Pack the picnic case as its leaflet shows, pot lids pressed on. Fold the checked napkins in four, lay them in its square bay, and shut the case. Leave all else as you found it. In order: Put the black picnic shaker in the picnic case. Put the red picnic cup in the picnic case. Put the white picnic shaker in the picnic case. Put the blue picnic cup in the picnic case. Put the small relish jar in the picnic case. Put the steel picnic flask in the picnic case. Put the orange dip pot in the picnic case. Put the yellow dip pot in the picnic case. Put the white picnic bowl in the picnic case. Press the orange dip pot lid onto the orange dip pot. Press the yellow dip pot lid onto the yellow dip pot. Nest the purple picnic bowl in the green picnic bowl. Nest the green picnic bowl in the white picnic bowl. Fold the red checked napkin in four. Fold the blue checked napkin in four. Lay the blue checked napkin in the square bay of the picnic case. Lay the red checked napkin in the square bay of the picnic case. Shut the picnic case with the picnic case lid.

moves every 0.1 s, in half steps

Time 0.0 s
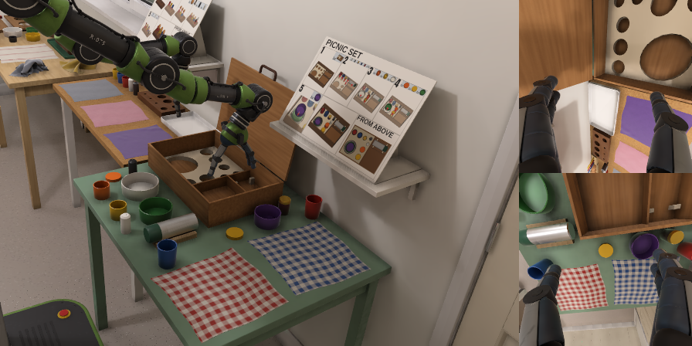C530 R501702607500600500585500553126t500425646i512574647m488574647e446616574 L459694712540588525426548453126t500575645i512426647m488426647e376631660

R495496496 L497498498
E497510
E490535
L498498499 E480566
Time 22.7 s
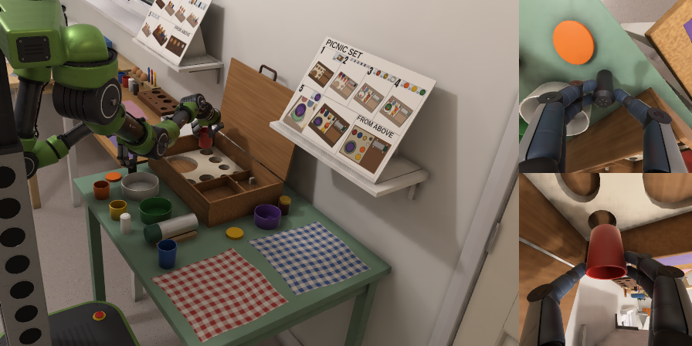C530 R471729723487580559404506472050t500466645i512533647m488534647e436682602 L406744678516599495530500595023t500520645i512480646m488479646e333710603

R502524501
hold
hold
hold
hold
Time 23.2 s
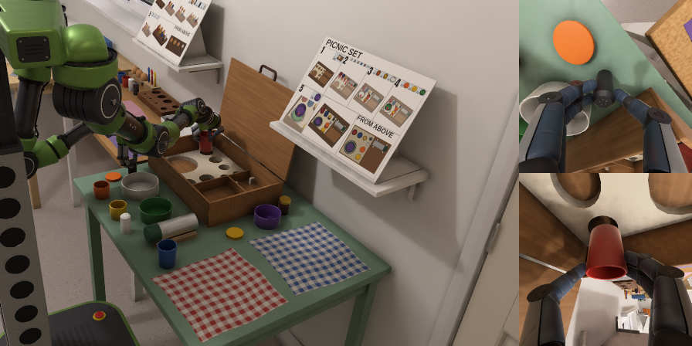C530 R471733724488580559404506472050t500466645i512533647m488534647e436681603 L406744678516599495530500595023t500520645i512480646m488479646e333710603

hold
hold
R500498496
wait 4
R502500496
R505504496
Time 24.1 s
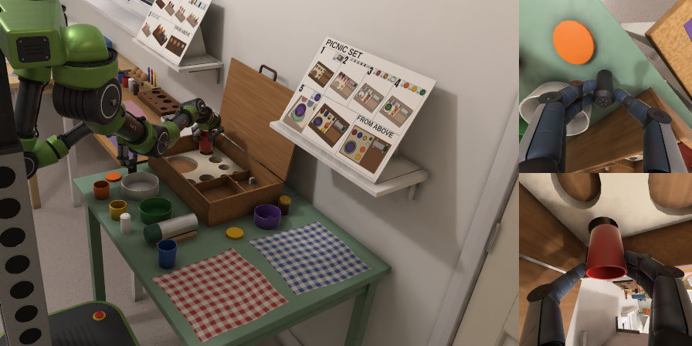C530 R471733723488580559404506472050t500466645i512533647m488534647e436682603 L406744678516599495530500595023t500520645i512480646m488479646e333710603

R506506497
R505508498
R504510497
R502510496
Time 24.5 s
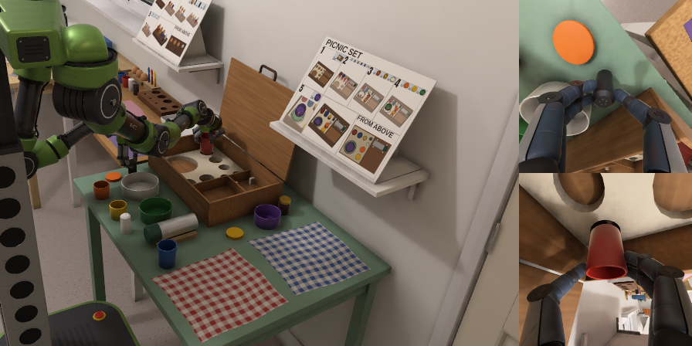C530 R472734723488580559404506472050t500466645i512533647m488534647e437681603 L406744678516599495530500595023t500520645i512480646m488479646e333710603

R500510496
R499510497
R499510497
R499510497
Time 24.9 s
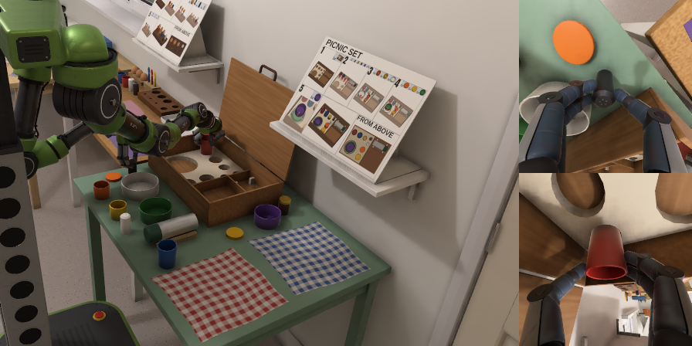C530 R473737723488580559404506472050t500466645i512533647m488534647e437680604 L406744678516599495530500595023t500520645i512480646m488479646e333710603

R499510497
R499510497
R499508497
R499506497
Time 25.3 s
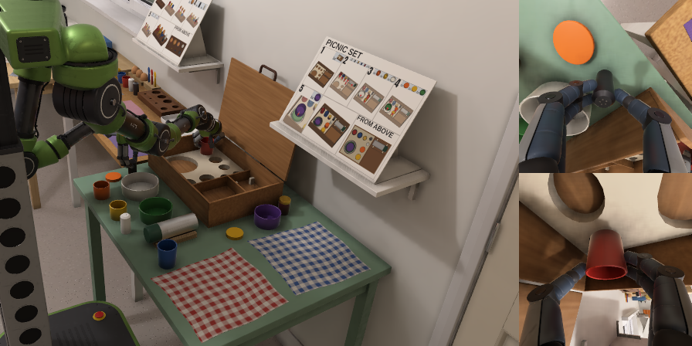C530 R473739723488580559404506472050t500466645i512533647m488534647e437680604 L406744678516599495530500595023t500520645i512480646m488479646e333710603

R499504497
hold
hold
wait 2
Rt500505500i500495499m500495500
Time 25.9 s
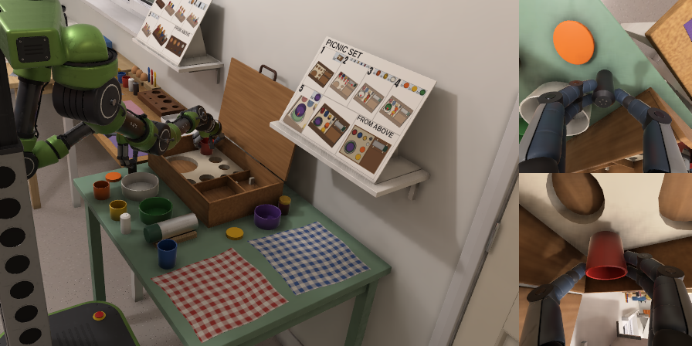C530 R473740723488580559404506472050t500466645i512533647m488534647e437680604 L406744678516599495530500595023t500520645i512480646m488479646e333710603

Rt500501500i500500501m500500501
Rt500499500i500502500m500502500
Rt500498500i500503500m500503500
R499500497t500497500i500504500m500504500
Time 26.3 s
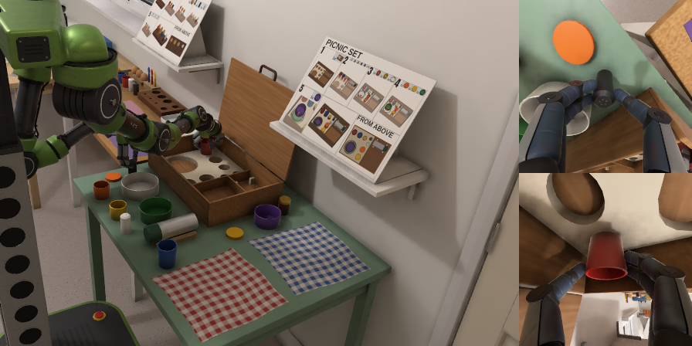C530 R473740723488580559404506472054t500464645i512535647m488536647e437680604 L406744678516599495530500595023t500520645i512480646m488479646e333710603

Rt500495500i500505500m500504500
Rt500496500
Ri500502499
hold
hold
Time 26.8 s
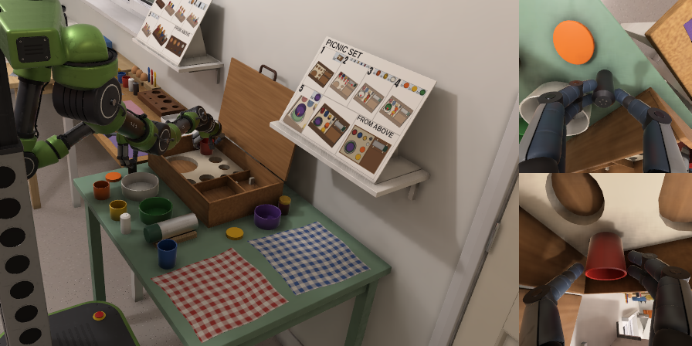C530 R473740723488580559404506472063t500460645i512539646m488539647e437680604 L406744678516599495530500595023t500520645i512480646m488479646e333710603

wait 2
R499492497 L499494497
R499480497e501478503 L499480497e502482501
R499462497e501460503 L501462498e502464501
R499446497e501446503 L501448498e504450502
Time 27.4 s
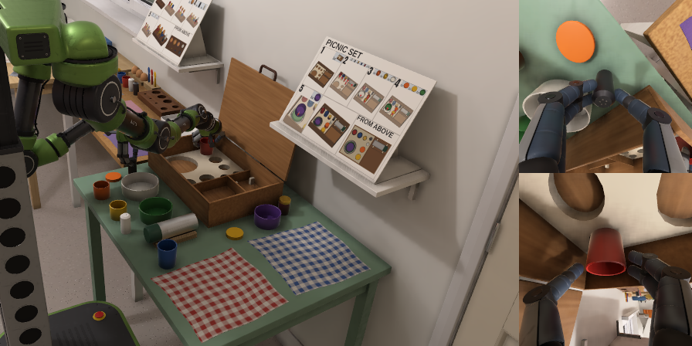C530 R473737723488580559404506472063t500460645i512540646m488539647e437677604 L406741678516598495530500595023t500520645i512480646m488479646e333707603

R500444496e502446501 L499444497e504450502
R500450496e501446503 L499450497e502450501
R499464497e503456504 L499464497e500460500
R499480497
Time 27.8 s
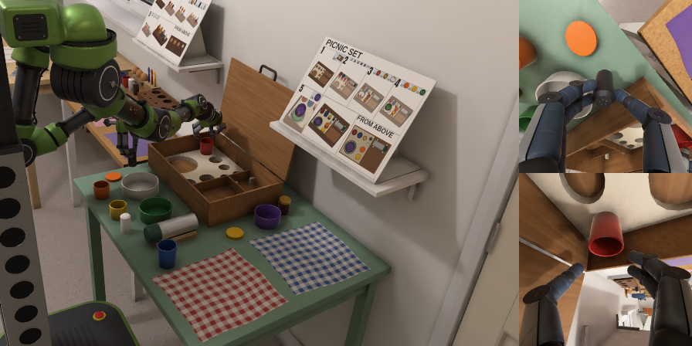C530 R473728723488580559404506472063t500460645i512540646m488539647e437668604 L406732678516599495530500595023t500520645i512480646m488479646e333698603

hold
hold
hold
hold
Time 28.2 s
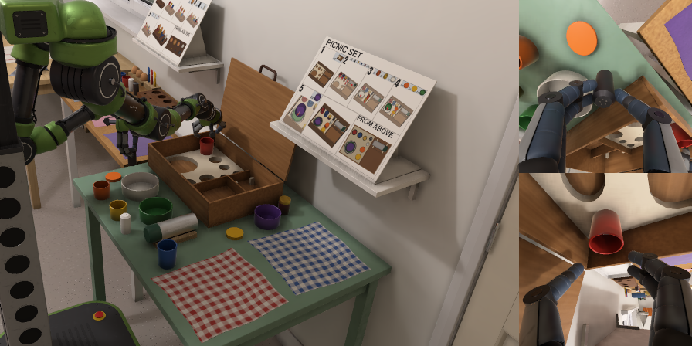C530 R473728723488580559404506472063t500460645i512540646m488539647e437667604 L406732678516599495530500595023t500520645i512480646m488479646e333697603

R503490477t500493500i500507500m500507499
R509480455t500491500i500508500m500509499
R513472430i500507500m500507500
R513466416
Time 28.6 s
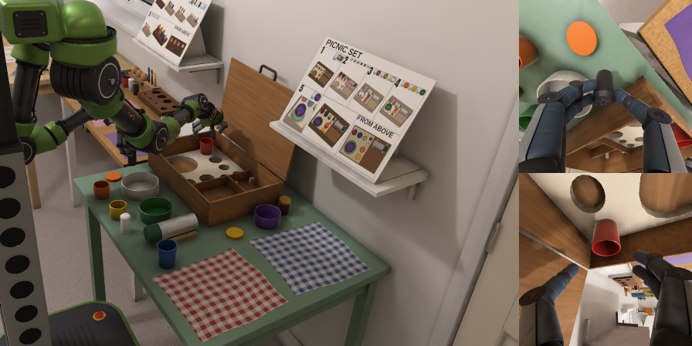C530 R474724715488580559404506472078t500452645i512547646m488547647e436675597 L406732678516598495530500595023t500520645i512480646m488479646e333697603

R516464399500502500500
R519464388497506501500
R520470379497512501500
R519476376497518501500
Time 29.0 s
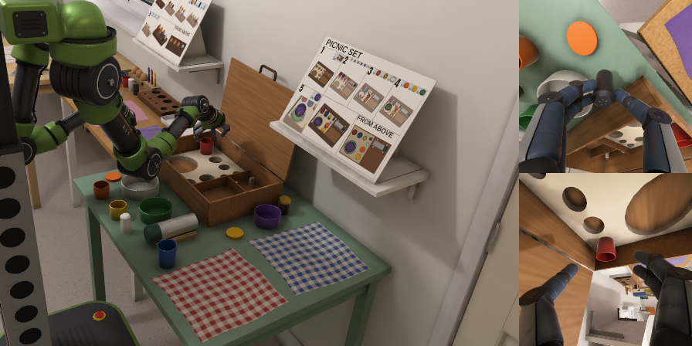C530 R477719698490580559403506476080t500451645i512548646m488548647e434688581 L406732678516598495530500595023t500520645i512480646m488479646e333697603

R521484373496522500500
R521486373495526502500 L501494498
R523490374493528501500 L503482499
R523492374493530501500 L507466499
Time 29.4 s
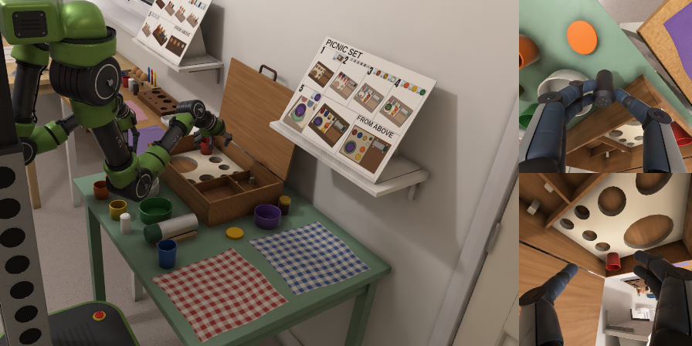C530 R481716672500582557400505493080t500451645i512548646m488548647e430696566 L406730678517598495530500595023t500520645i512480646m488479646e334697603

R523492374494530499500 L511450501
R521492373494530499500 L515440501
R521492373493530501500 L529432504500496500500
R521492373493530501500 L548430508500492500500
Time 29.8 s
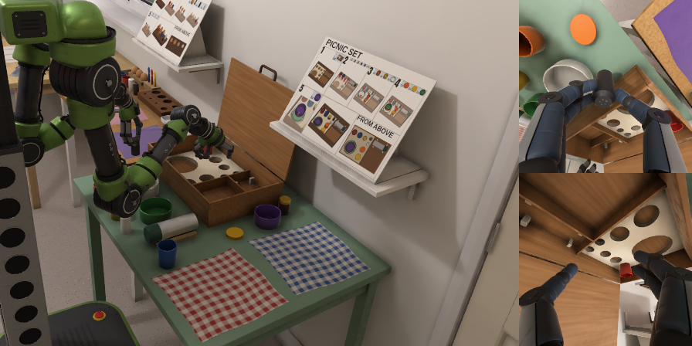C530 R485715649510584553401505511080t500451645i512548646m488548647e425701552 L410720679517598495529500596023t500520645i512480646m488479646e338700609

R518494373495530502500 L578442515500486500500
R516496373494528499500 L603458519499480502500
R510500371494528499500 L617474522499476502500
R504502370493526501500 L623482521499474502500
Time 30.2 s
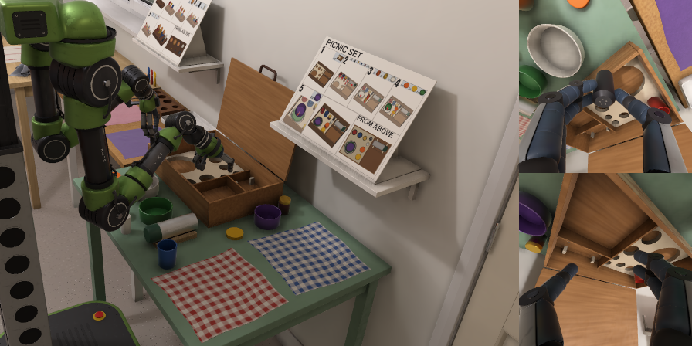C530 R487714629518585549404506526080t500451645i512548646m488548647e418703539 L426713682516599497519500598023t500520645i512480646m488479646e353703625

R497506371495524502500 L624490519500474500500
R490508372495522502500 L626496515500476500500
R482514372496520500500 L626502511500478500500
R476516376496518500500 L625508508500480500500
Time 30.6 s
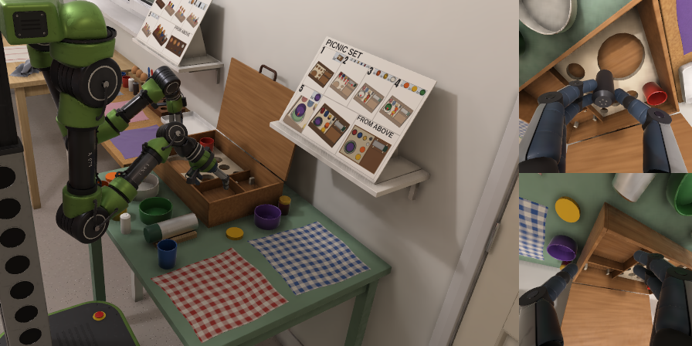C530 R486716605524587543408506539080t500451645i512548646m488548647e408702525 L449712685516599499503501600023t500520645i512480646m488479646e373701635

R469520376496516500500 L626514506501482498500
R463522378495514502500 L625518504501482498500
R460524381495512502500 L624520501501484498500
R456526383496512503500 L624520501501484498500
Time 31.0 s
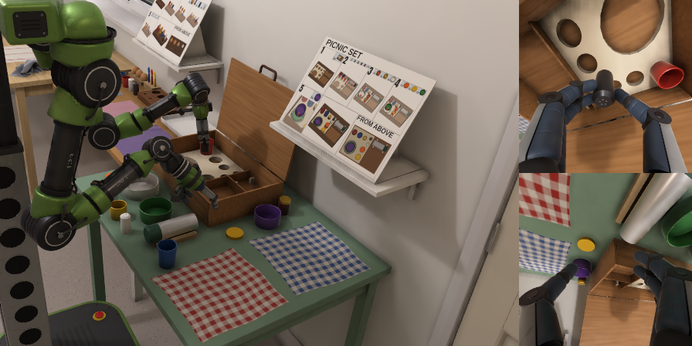C530 R479720580527588538412506548080t500451645i512548646m488548647e393697509 L475716686515599501491500600023t500520645i512480646m488479646e391695640

R450528387497510501500 L624520501501484498500
R442532392497508501500 L622522502501484498500
R439534406 L608532501499486497500
R440534422 L588544504499488497500
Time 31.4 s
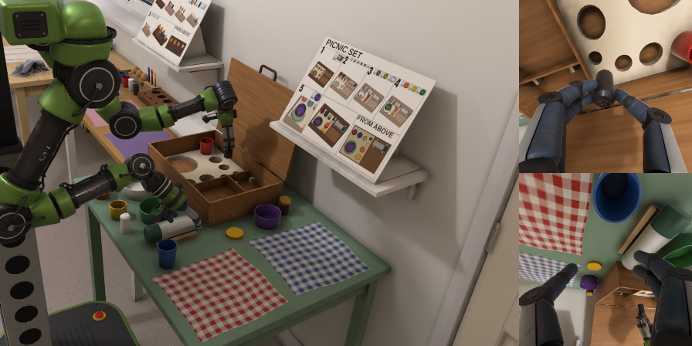C530 R470726563528589536414506551080t500451645i512548646m488548647e372685499 L495720686515599503482500598023t500520645i512480646m488479646e409685643

R446532437 L559554504
R452528449 L537560504
R469518470 L519558503
L510548503
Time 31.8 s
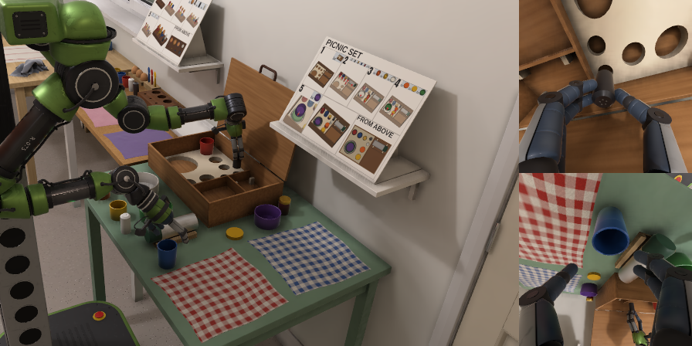C530 R461731554528589536414506552080t500451645i512548646m488548647e357674498 L504732686516599503479501598023t500520645i512480646m488479646e416680644

R495500497 L505528503
hold
hold
hold
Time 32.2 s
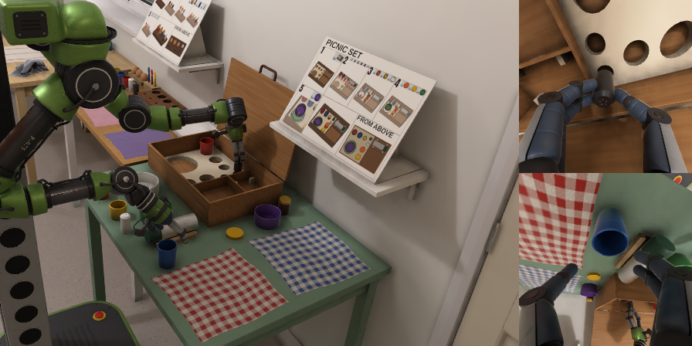C530 R461731554528589536414506551080t500451645i512548646m488548647e357674498 L505735686516599503479501598023t500520645i512480646m488479646e416679644

hold
hold
R497500501 L497500501
R496500503
hold
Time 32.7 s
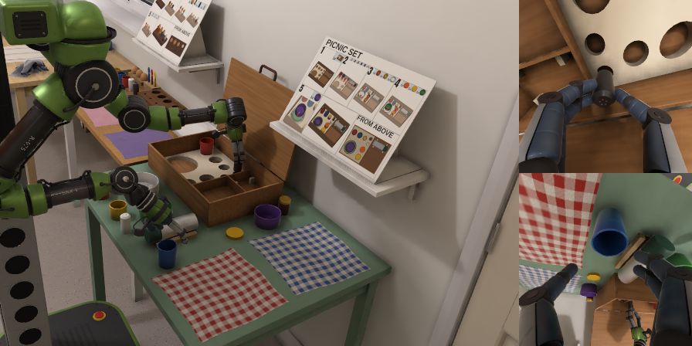C530 R461731554528589536415506552080t500451645i512548646m488548647e357674497 L504735687516599503479501598023t500520645i512480646m488479646e416679644

hold
hold
hold
L497502501
L497506501
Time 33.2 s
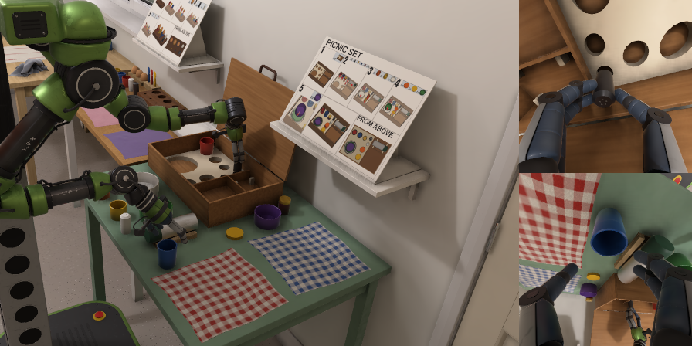C530 R461731554528589536414506551080t500451645i512548646m488548647e358674496 L504735687516599503479501598023t500520645i512480646m488479646e416679644

L496510500
L496510498
L498510499
L498508499
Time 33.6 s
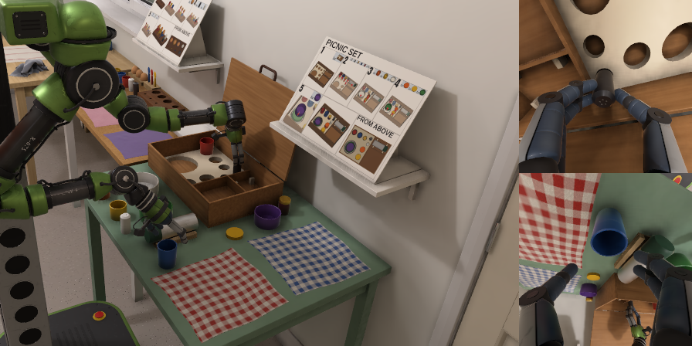C530 R461731554528589536414506552080t500451645i512548646m488548647e358674496 L504737687516599503479501598023t500520645i512480646m488479646e416680644

L498510499
L498510499
L498510499
L500510500
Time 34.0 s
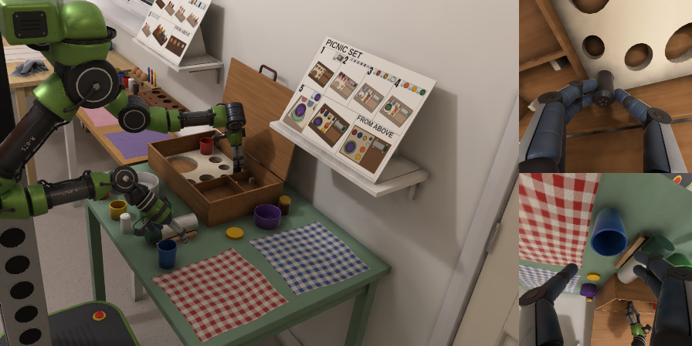C530 R461731554528589536414506552080t500451645i512548646m488548647e358674496 L504739686516599503479501598023t500520645i512480646m488479646e416679644

L497510501
L497510501
L497508501
L498508499
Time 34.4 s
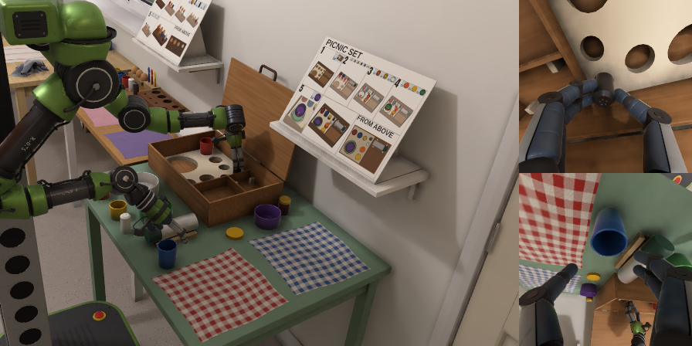C530 R461731554528589536414506552080t500451645i512548646m488548647e358674496 L504742687516599503479501598023t500520645i512480646m488479646e416679644

hold
L498502499
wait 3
L498500499t500495498i500503499m500505498
Lt500500501i500501500m500501500
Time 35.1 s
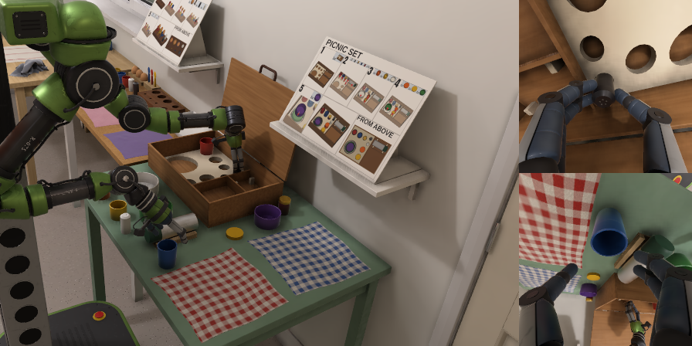C530 R461731554528589536414506552080t500451645i512548646m488548647e358674496 L504742687516599503479501598024t500520645i512480646m488478646e416679644

Lt500501500i500499500m500499500
Lt500502500i500497500m500497500
Lt500503499i500496500m500496500
Lt500506500i500495500m500495500
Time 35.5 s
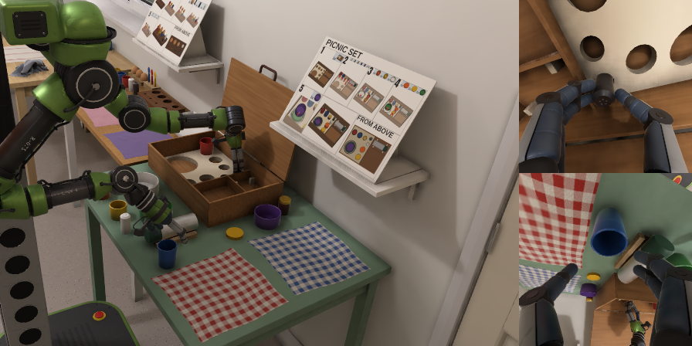C530 R461731554528589536414506552080t500451645i512548646m488548647e358674496 L504742687516599503479501598028t500522646i512478646m488476647e416679644

L497498501t500505500m500498500
Lt500503500i500498500
Lm500501500
hold
hold
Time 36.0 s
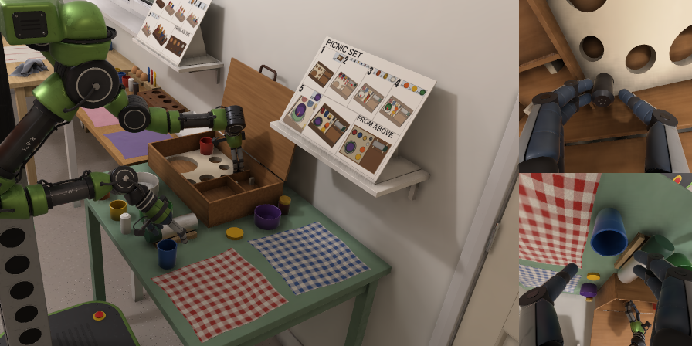C530 R461731554528589536414506552080t500451645i512548646m488548647e358674496 L504742687516599503479501598037t500527646i512474646m488474647e416679644

L496482498t500506500i500494500m500494500
L495464497m500494500
L492446494
L487438491
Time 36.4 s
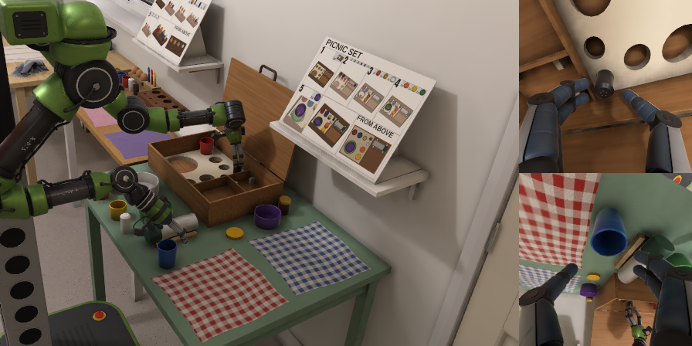C530 R461731554528589536414506551080t500451645i512548646m488548647e358674496 L504737686516599503479501598047t500533646i512469647m488469647e415680644

R496502498 L473432479502506501500
R495508497 L455430465501512503500
R493514496500502500500 L434438446501520503500
R491518495 L417448430501526503500
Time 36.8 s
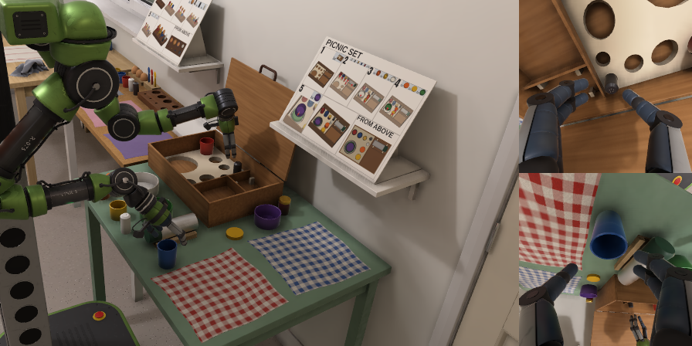C530 R460733554528589536415506552080t500451645i512548646m488548647e358673496 L495724679516599502487500599048t500533646i512468646m488468647e408686640

R489522494 L409460417500532504500
R489526492 L408468410500536504500
R489528494501500498500 L411476404498538504500
R491528495 L414486402499540502500
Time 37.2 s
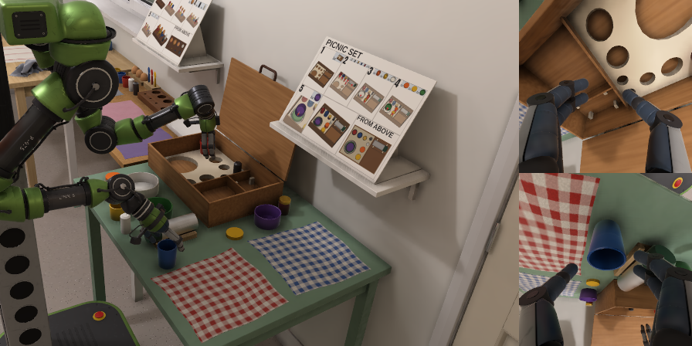C530 R458738552528589536415506552080t500451645i512548646m488548647e357672495 L478718663514599499510500600048t500533646i512468646m488468647e392696633

R493524496 L418494399499542502500
R495520497 L420498396499544502500
R496516498 L422502392499544502500
R498512499 L424504391499544502500
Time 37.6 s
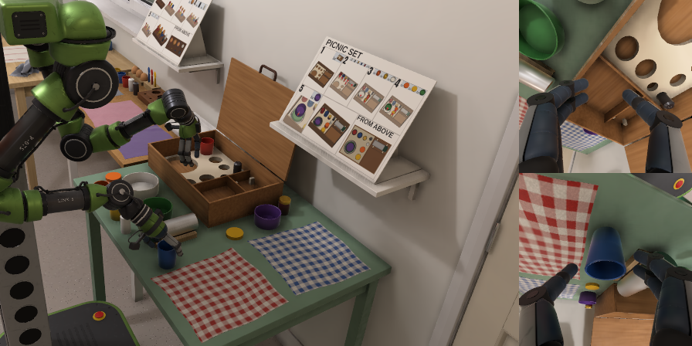C530 R458741552529589536415506552080t500451645i512548646m488548647e357672495 L466718647513599496533499595048t500533646i512468646m488468647e375701628

L425508391499544502500
L424508393499544502500
L424510393497544501500
L423510395497542501500
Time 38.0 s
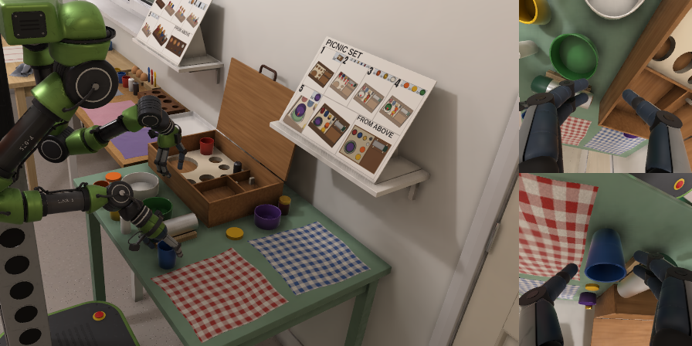C530 R458742552529589536415506552080t500451645i512548646m488548647e357672495 L450719625511599493560499580048t500533646i512468646m488468647e359703626

L420514396497538501500
L419516397497536501500
L419520397498534499500
L420522400498530499500
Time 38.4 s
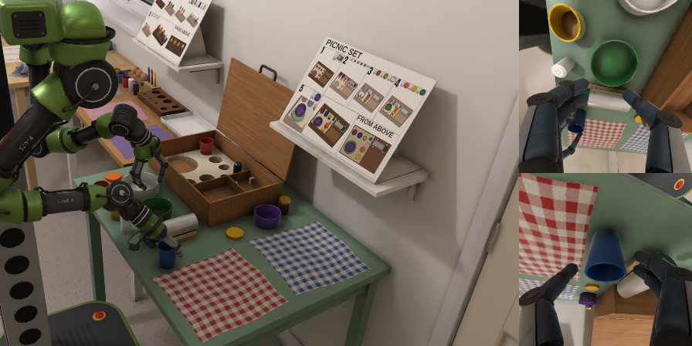C530 R458742552529589536415506552080t500451645i512548646m488548647e357672495 L435722606509599490576499565048t500533646i512468646m488468647e346702631

L422524408499526502500
L431526417499524502500
L445534434497518501500
L459544450497510501500
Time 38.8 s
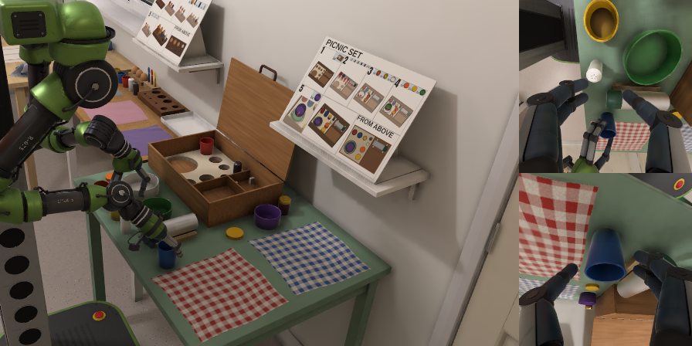C530 R458742552529589536415506552080t500451645i512548646m488548647e357672495 L423727592508599489584499554048t500533646i512468646m488468647e340701639

L471548466
L480542478
L488528489
hold
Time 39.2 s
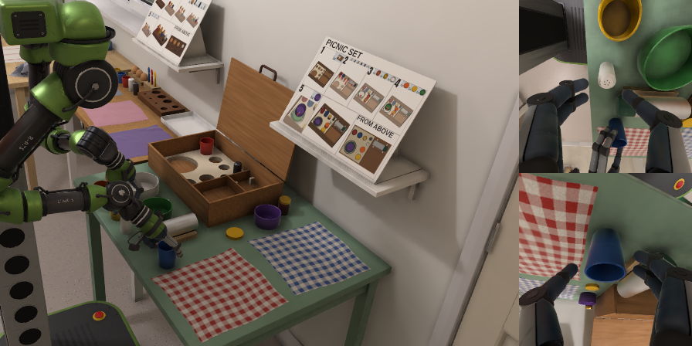C530 R458742552529589536415506552080t500451645i512548646m488548647e357672495 L419734589508599489584500554048t500533646i512468646m488468647e339700642

L498504499
hold
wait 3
R502500501 L503500499
hold
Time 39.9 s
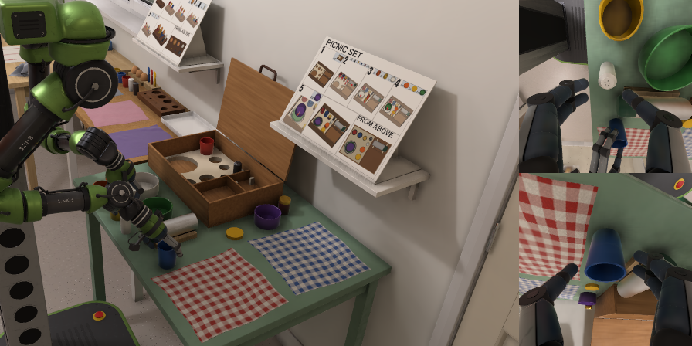C530 R458742552529589536415506552080t500451645i512548646m488548647e357672495 L419734589507599489584500554048t500533646i512468646m488468647e339700642

hold
hold
L501512503
L500526504
L499534506500502500500
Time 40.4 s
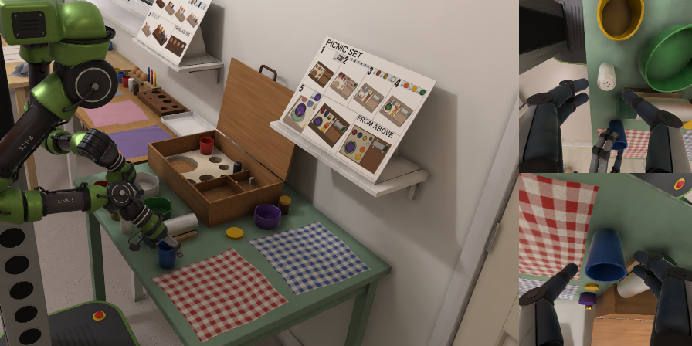C530 R458742552529589536415506552080t500451645i512548646m488548647e357673495 L419736589507599489584500554048t500533646i512468646m488468647e339700643

L500536504
L502534505
L502532505
L500522504
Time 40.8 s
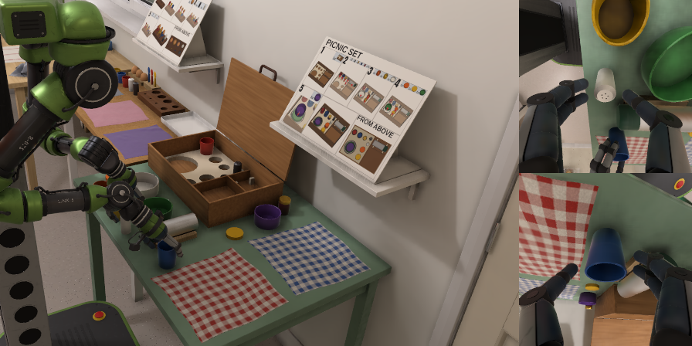C530 R458742552529589536415506552080t500451645i512548646m488548647e357673495 L420742590507599489585500553048t500533646i512468646m488468647e337700644

hold
hold
hold
Rt500505500i500496500m500496500 L500500500t500496500i500504500m500504500
Rt500506500i500495500 Lt500495500i500505500m500505500
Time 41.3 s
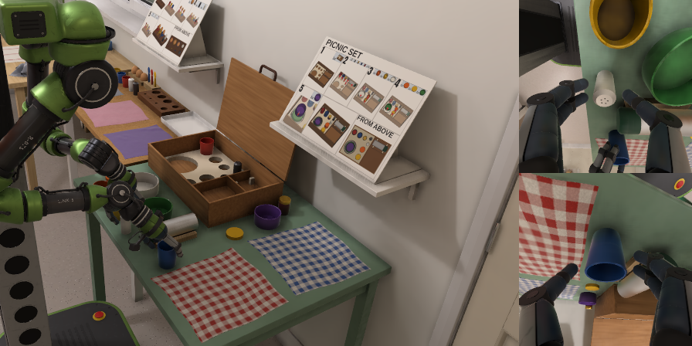C530 R458742552529589536415506552080t500451645i512547646m488548647e357673495 L419744590507599488585500553048t500533646i512468646m488468647e337700644

Ri500495500m500495500 Lt500495500i500505500m500505500
Rt500505500i500495500m500495500 Lt500495500i500505500m500505500
Rt500505500i500495500m500495500 Lt500495500i500505500m500505500
Rt500505500i500495500m500495500 Lt500495500i500505500m500505500
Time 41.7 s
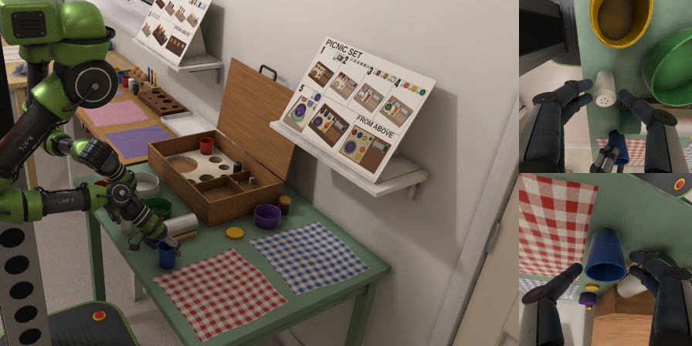C530 R458742552529589536415506552067t500458645i512541646m488542647e357673495 L419744590507599488585500553035t500527646i512474646m488474647e337700644

Rt500505500i500495500m500495500 Lt500495500i500505500m500505500
Rt500505500i500495500m500495500 Lt500495500i500505500m500505500
Rt500505500i500495500m500495500 Lt500497500i500505500m500502500
Rt500505500i500495500m500495500 Lt500500499i500505500m500500499
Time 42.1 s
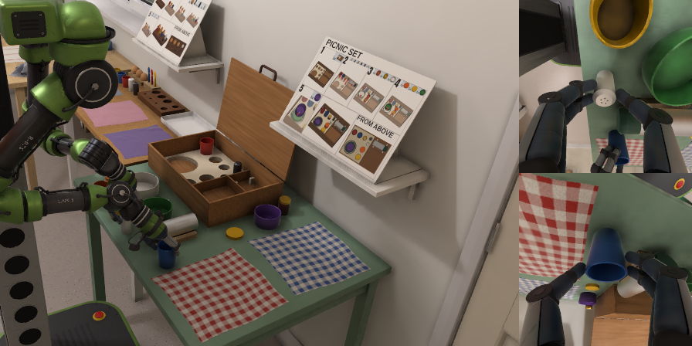C530 R458742552529589536415506552054t500465645i512535646m488536647e357673495 L419744590507599488585500553026t500522646i512480647m488478647e337700644

Rt500505500i500495500m500495500 Lt500497499i500501500m500503499
Rt500501500i500499500m500498500 Lt500492498i500503499m500506499
Rt500506499i500496499m500496499 Lt500490497i500504498m500507498
Rt500510498i500493499m500492498 Li500505498m500507498
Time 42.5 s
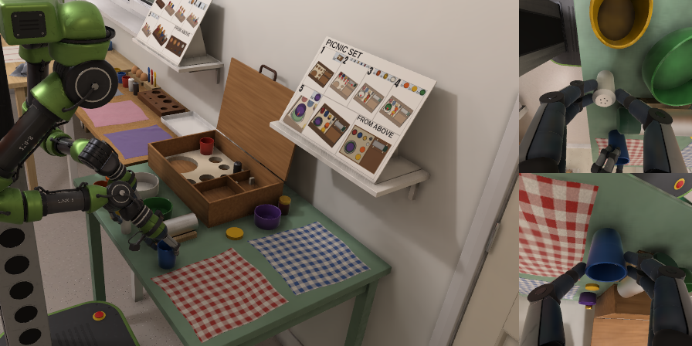C530 R458742552529589536415506552051t500466645i512533647m488534647e357673495 L419744590507599488585500553024t500521645i512481647m488478647e337700644

Rt500512497i500492498m500491498 Li500506498m500508498
Ri500491499m500490499
Rt500511498
Rm500490498
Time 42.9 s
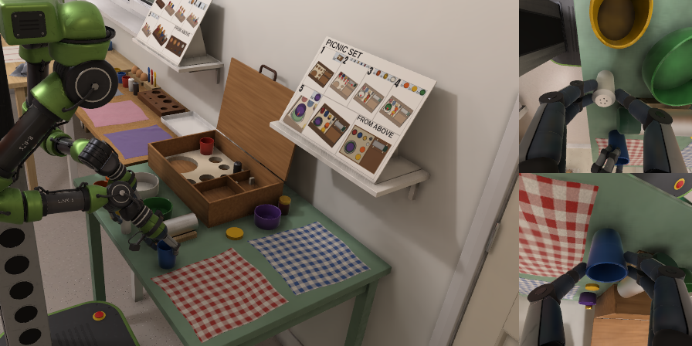C530 R458742552529589536415506552050t500467645i512533646m488534647e357673495 L419744590507599488585500553024t500520645i512481647m488478647e337700644

hold
Lt500492498i500507498m500509498
L500498500
L500484500t500491497m500509497
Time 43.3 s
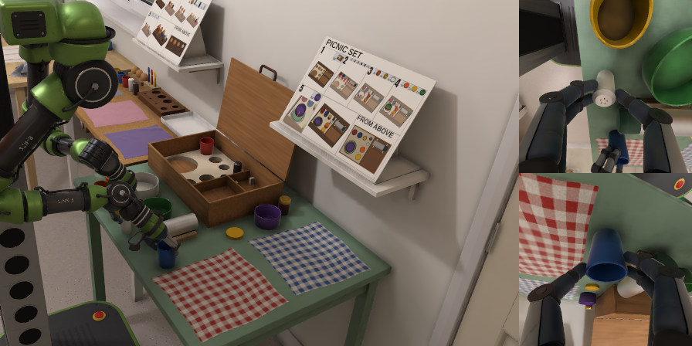C530 R458742552529589536415506552049t500467645i512533647m488534647e357673495 L419744590507599488585500553024t500521645i512481646m488479647e337700644

L502466501
L502450501t500490497
L504438505
L511426513500496500500
